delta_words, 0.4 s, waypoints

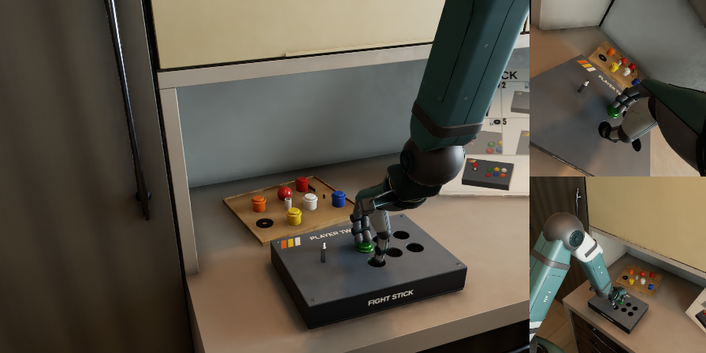R 162 443 661, -1 100 2, -25 -2 97, 43, tips 15 19 125, 24 76 126, 7 76 126. Camera 519, -2 42 91, 100 4 0

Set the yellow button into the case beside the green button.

R left 26 up 6 away 46 tipnear 1 ccw 2 close 1t500500500i500499500m500500500
